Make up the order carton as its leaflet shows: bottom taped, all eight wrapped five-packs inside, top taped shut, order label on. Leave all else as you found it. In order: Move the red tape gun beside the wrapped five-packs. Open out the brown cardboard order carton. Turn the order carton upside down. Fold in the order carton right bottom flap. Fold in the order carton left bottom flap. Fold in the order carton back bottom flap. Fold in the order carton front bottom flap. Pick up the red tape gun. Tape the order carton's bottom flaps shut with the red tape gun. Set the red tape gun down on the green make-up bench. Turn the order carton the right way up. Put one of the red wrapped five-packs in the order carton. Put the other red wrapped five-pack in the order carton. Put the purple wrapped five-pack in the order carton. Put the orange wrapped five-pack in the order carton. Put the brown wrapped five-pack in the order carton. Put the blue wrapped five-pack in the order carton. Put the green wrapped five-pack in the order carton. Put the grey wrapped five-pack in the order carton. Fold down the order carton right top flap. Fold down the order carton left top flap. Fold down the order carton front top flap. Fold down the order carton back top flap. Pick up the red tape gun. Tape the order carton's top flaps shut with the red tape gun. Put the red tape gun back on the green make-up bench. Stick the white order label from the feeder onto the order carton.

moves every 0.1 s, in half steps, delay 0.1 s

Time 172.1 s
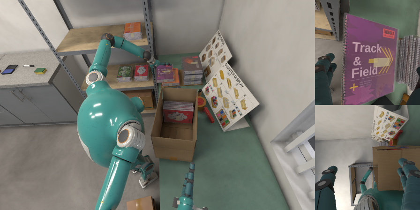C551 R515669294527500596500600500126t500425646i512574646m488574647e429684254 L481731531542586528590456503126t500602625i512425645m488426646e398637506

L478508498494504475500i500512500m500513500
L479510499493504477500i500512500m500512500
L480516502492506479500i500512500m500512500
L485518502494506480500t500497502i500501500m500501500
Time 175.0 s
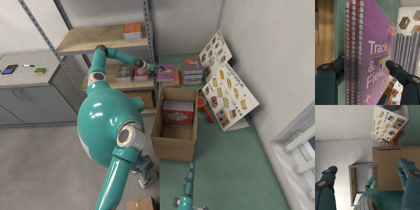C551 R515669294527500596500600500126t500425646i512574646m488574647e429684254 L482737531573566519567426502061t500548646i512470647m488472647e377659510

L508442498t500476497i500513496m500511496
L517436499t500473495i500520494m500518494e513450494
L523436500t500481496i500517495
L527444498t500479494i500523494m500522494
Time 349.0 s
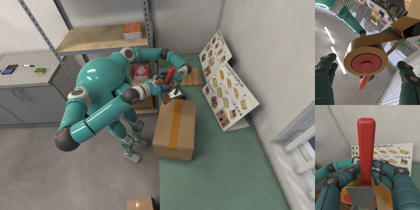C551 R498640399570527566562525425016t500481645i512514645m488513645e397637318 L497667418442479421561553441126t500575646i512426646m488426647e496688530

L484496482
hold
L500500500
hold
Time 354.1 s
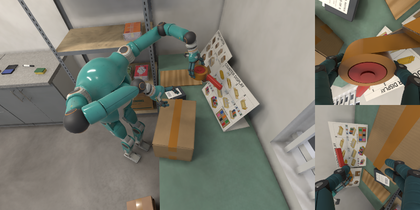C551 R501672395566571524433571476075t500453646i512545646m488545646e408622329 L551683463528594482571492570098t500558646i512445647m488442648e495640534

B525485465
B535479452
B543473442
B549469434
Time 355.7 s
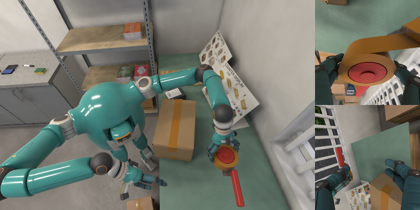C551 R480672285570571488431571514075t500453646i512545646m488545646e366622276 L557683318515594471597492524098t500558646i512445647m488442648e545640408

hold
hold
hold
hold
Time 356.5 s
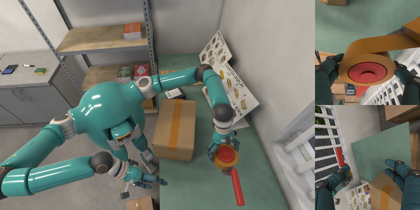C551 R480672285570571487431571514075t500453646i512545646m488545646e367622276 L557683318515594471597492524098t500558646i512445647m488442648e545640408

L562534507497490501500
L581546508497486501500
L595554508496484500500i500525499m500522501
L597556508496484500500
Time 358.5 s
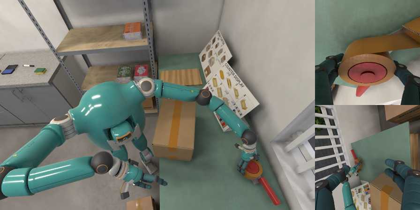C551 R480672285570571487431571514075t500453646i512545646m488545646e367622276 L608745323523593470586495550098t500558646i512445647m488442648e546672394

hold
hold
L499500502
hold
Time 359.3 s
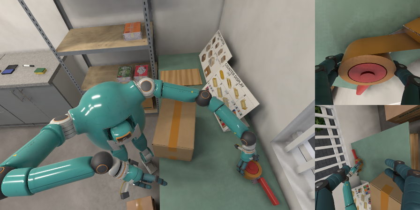C551 R480672285570571488431571514075t500453646i512545646m488545646e367622276 L608746323523593471586494550100t500559646i512444647m488441648e546673393

Lt500503500i500497500m500497500
Lt500504500i500496500m500496500
Lt500512499i500487500m500488499
Lt500511501i500488501m500487499
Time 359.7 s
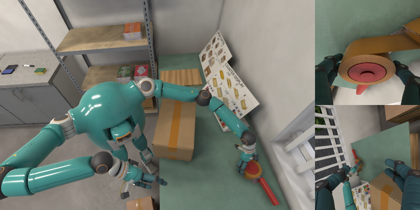C551 R480672285570571488431571514075t500453646i512545646m488545646e367622276 L608746323523593471586495551108t500563646i512440647m488437648e546673394

Lt500508500i500490500m500492499
L500500500t500505500i500495500
hold
hold
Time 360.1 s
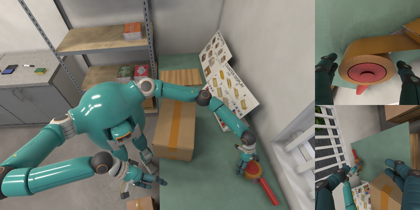C551 R480672285570571488431571514075t500453646i512545646m488545646e367622276 L608746323523593470586495551126t500575646i512426647m488427647e546673394

Lm500499500
hold
L500494500
L500476500
L500454500
L498420504
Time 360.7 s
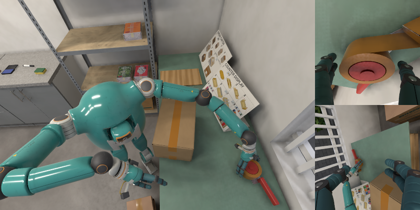C551 R480672285570571488431571514075t500453646i512545646m488545646e367622276 L608744323523593470586495550126t500576646i512426647m488426647e546672394

L495394506501506498500e507438526
L487394516510532494500
L480408521519560490500
L476420526523574487500
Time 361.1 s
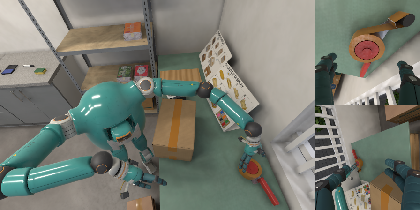C551 R480672285570571487431571514075t500453646i512545646m488545646e367622276 L606722326521593471593490536126t500576646i512426647m488426647e548659401

L471422530525578486500
L469428534525580486500
L466434534523582485500
L467448533522584489500
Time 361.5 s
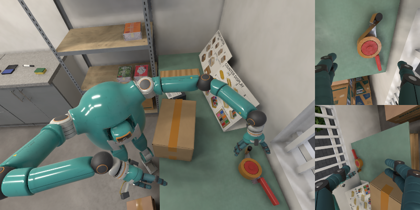C551 R480672285570571488431571514075t500453646i512545646m488545646e367622276 L601708331516596477597480483126t500576646i512426647m488426647e547652405

L471460530521584490500
L474466529520584492500
L473468531519584494500
L470470532518584496500
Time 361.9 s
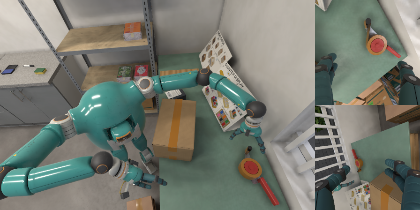C551 R480672285570571488431571514075t500453646i512545646m488545646e367622276 L594698338511598484566481427126t500576646i512426647m488426647e547648410

L468472531518584496500
L470472532514584498500
L470474532513584500500e496484516
L471478530512584502500e495482513
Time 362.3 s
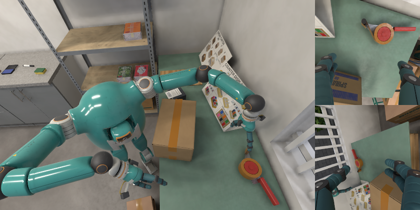C551 R480672285570571488431571514075t500453646i512545646m488545646e367622276 L586691346504600492501492400126t500576646i512426647m488426647e546644414

L474478529512580502500
L479482523508564502500
L485488515506542501500
L494496508504520500500
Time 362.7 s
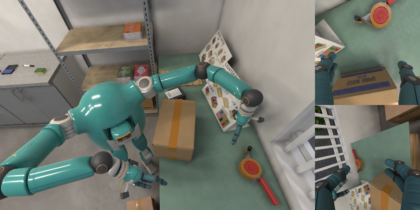C551 R480672285570571487431571514075t500453646i512545646m488545646e367622276 L581687351500600498454498411126t500576646i512426647m488426647e546642416

hold
L500500500
hold
B499500501
B494500507
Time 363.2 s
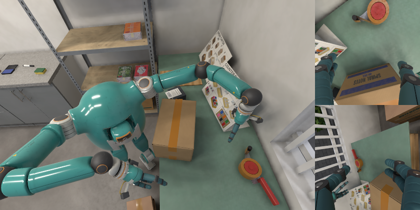C551 R480672285570571487431571514075t500453646i512545646m488545646e367622276 L580686353500600500447500416126t500576646i512426647m488426647e545642417

B483501519
B471501532
B460500545
B450500555
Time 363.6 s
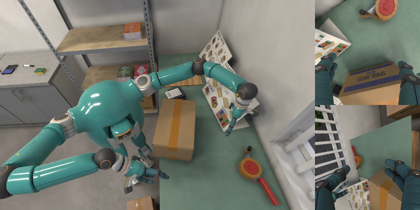C551 R483673294570571492430571510075t500453646i512545646m488545646e369622279 L579687366500600501451500413126t500576646i512426647m488426647e540642429

B443500563
B438499569
B436498573
B435498573
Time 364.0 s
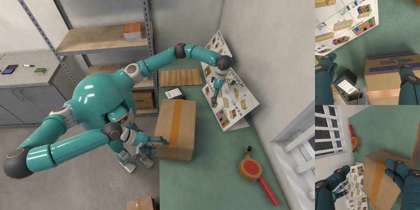C551 R484672329570571504429571497075t500453646i512545646m488545646e376622293 L566686418500600500468500405126t500576646i512426647m488426647e516642471

B437499570
B442499566
B449499559
B457500549
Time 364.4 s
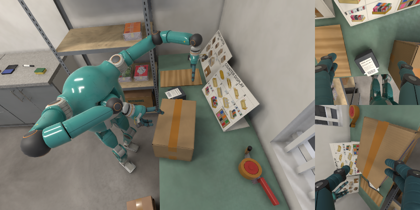C551 R478672368568571519432571482075t500453646i512545646m488545646e381622309 L539686472500600500489500401126t500576646i512426647m488426647e480642514

B467501537
B479500525
B490500512
hold
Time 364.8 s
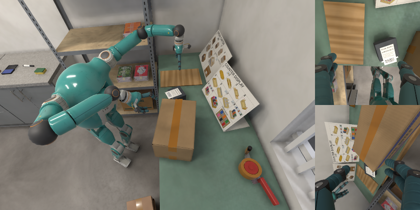C551 R471672389566571527435571474075t500453646i512545646m488545646e382622318 L519686499501600500501500400126t500576646i512426647m488426647e456642534

hold
hold
hold
hold
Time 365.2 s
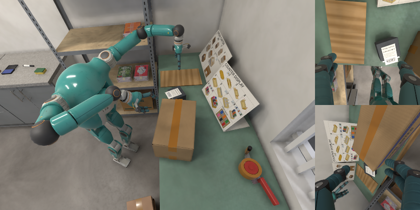C551 R472672388565571528434571474075t500453646i512545646m488545646e382622319 L519686499500600500501500400126t500576646i512426647m488426647e455642534

hold
hold
R501508518t500502500i500497500m500497500
R499516539t500511500i500489500m500489500
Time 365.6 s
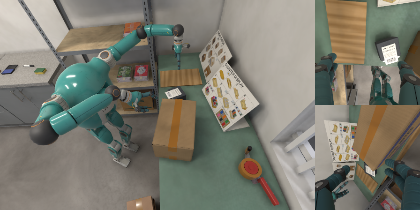C551 R472672389565571528435571474075t500453646i512545646m488545646e382622319 L519686500500600500501500400126t500576646i512426647m488426647e455642534

R500530569t500512500i500488500m500488500
R502540593t500501500i500499500m500499500
R501546607t500507499i500493500m500493500e574502566
R499546608t500503500i500497500m500497500e573504576
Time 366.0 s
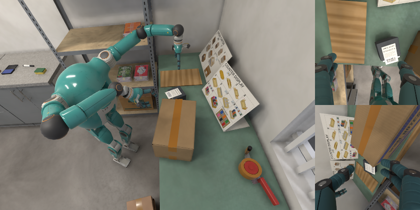C551 R472678402565571528435571473056t500463646i512536646m488536647e392623326 L519686500500600500501500400126t500576646i512426647m488426647e455642534

R500546606t500511498i500492499m500492499e570512580
R500546606t500501500i500499500m500498500e567520586
R501548607500500500500e565526590
R501546607e556528595
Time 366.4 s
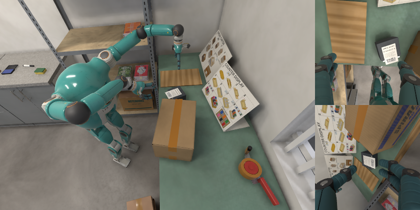C551 R472688426565571527434571474046t500469645i512531646m488532646e407625343 L519686500500600500501500400126t500576646i512426647m488426647e455642534

R504552604m500501500e550534596
R510554595499500498500
R524574567
R539582536
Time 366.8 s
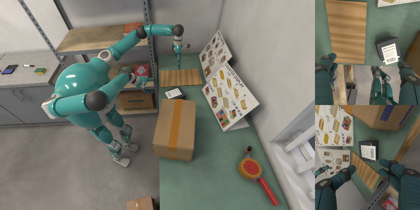C551 R473699448565571527434571473050t500466645i512533646m488533646e418632364 L519686500500600500501500400126t500576646i512426647m488426647e455642534

R539570512e519552526
R529548502
R513522499
R503506498
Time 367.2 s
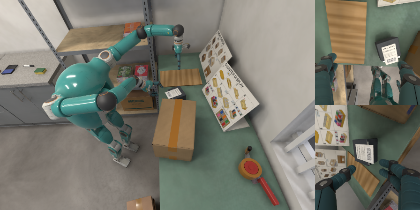C551 R480714453565571527435571473050t500466645i512533646m488533646e423644371 L519686499500600500501500400126t500576646i512426647m488426647e455643534

hold
hold
hold
L500500500
R502504503500502500500t500505500i500495500m500495500
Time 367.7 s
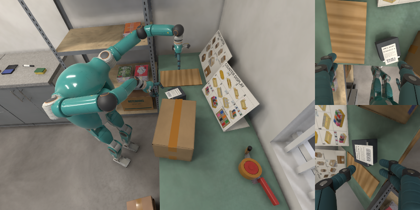C551 R481715453566571527435571473050t500466645i512533646m488533646e423645371 L519686500500600500502500400126t500576646i512426647m488426647e455642534

R508514507500504500500
R519530512500510500500t500505500i500495500
R530546517500516500500t500501500i500499500m500499500
R535554521500518500500t500507498i500495499m500495499
